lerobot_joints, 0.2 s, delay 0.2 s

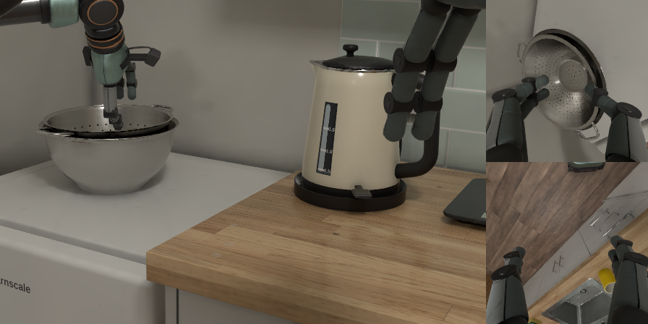R joints 58 0 58 0 -116 -90, 657 -237 1162, 0 0 -100, 0 100 0, 126, tips 0 -75 146, 12 74 147, -12 74 147. L joints 16 39 78 7 -80 63, 528 628 1022, 19 54 -82, -28 -77 -57, 55, tips 0 37 145, 12 -35 146, -12 -35 146. Torso joints 885. Camera 401 -628 1271, 26 93 -27, 96 -26 2
{"right_j1.pos": 57.5, "right_j2.pos": 0.0, "right_j3.pos": 58.3, "right_j4.pos": 0.0, "right_j5.pos": -115.8, "right_j6.pos": -90.0, "right_grip.pos": 100, "right_thumb_x.pos": 0.0, "right_thumb_y.pos": -74.9, "right_thumb_z.pos": 145.6, "right_index_x.pos": 11.5, "right_index_y.pos": 73.6, "right_index_z.pos": 146.7, "right_middle_x.pos": -11.5, "right_middle_y.pos": 73.6, "right_middle_z.pos": 146.7, "left_j1.pos": 16.2, "left_j2.pos": 39.2, "left_j3.pos": 77.7, "left_j4.pos": 6.6, "left_j5.pos": -80.0, "left_j6.pos": 63.1, "left_grip.pos": 43, "left_thumb_x.pos": 0.0, "left_thumb_y.pos": 36.7, "left_thumb_z.pos": 145.3, "left_index_x.pos": 11.5, "left_index_y.pos": -34.9, "left_index_z.pos": 146.1, "left_middle_x.pos": -11.5, "left_middle_y.pos": -35.3, "left_middle_z.pos": 146.3, "t1.pos": 885.2}

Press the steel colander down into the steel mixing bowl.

{"right_j1.pos": 57.5, "right_j2.pos": 0.0, "right_j3.pos": 58.3, "right_j4.pos": 0.0, "right_j5.pos": -115.8, "right_j6.pos": -90.0, "right_grip.pos": 100, "right_thumb_x.pos": 0.0, "right_thumb_y.pos": -74.9, "right_thumb_z.pos": 145.6, "right_index_x.pos": 11.5, "right_index_y.pos": 73.6, "right_index_z.pos": 146.8, "right_middle_x.pos": -11.5, "right_middle_y.pos": 73.6, "right_middle_z.pos": 146.8, "left_j1.pos": 16.1, "left_j2.pos": 39.4, "left_j3.pos": 78.8, "left_j4.pos": 6.8, "left_j5.pos": -81.0, "left_j6.pos": 63.2, "left_grip.pos": 44, "left_thumb_x.pos": 0.0, "left_thumb_y.pos": 37.1, "left_thumb_z.pos": 144.9, "left_index_x.pos": 11.5, "left_index_y.pos": -35.2, "left_index_z.pos": 146.1, "left_middle_x.pos": -11.5, "left_middle_y.pos": -35.5, "left_middle_z.pos": 146.1, "t1.pos": 885.3}
